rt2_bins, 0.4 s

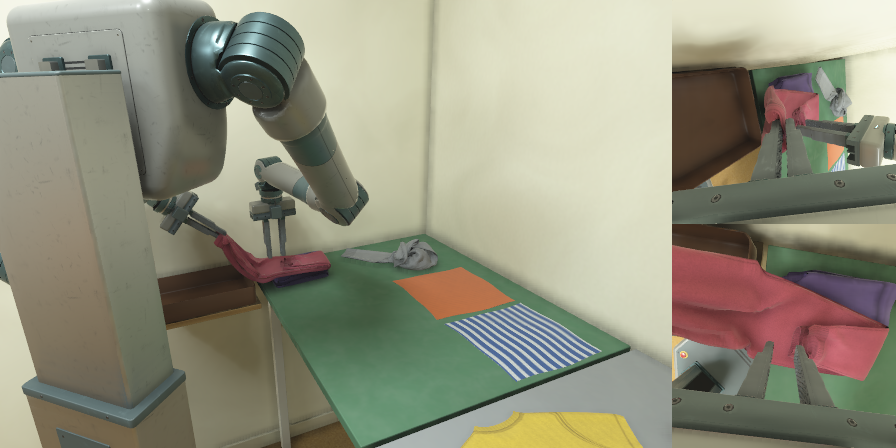R 558 46 883, 0 0 -100, 70 -71 0, 31. L 501 200 947, 53 -55 -64, 45 -46 77, 7. Base. Camera -560 -602 1414, 88 35 -33, 36 -93 -3

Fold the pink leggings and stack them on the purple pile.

0 128 127 132 128 128 128 194 128 128 128 128 128 128 239 128 128 128
